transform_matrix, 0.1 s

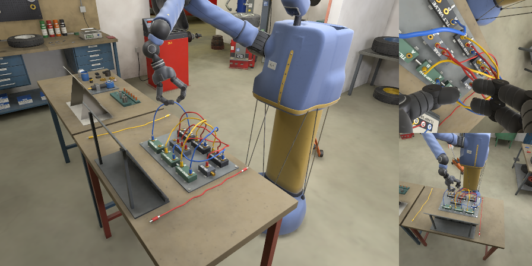R 811 -75 291, -22 38 -90, -71 57 42, 16, tips 0 -20 159, 15 18 160, -15 18 160. Base. Camera 1446 938 830, -52 -68 -51, -80 60 1
matrix: -0.672 -0.706 -0.224 0.811 -0.726 0.570 0.385 -0.075 -0.144 0.421 -0.896 0.291; gripper: 0.016; thumb: 0.000 -0.020 0.159; index: 0.015 0.018 0.160; middle: -0.015 0.018 0.160
base: 0.000 0.000 0.000

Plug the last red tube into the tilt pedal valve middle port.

matrix: -0.379 -0.906 -0.188 0.781 -0.893 0.306 0.329 -0.017 -0.241 0.293 -0.925 0.286; thumb: 0.000 -0.020 0.158; index: 0.015 0.019 0.160
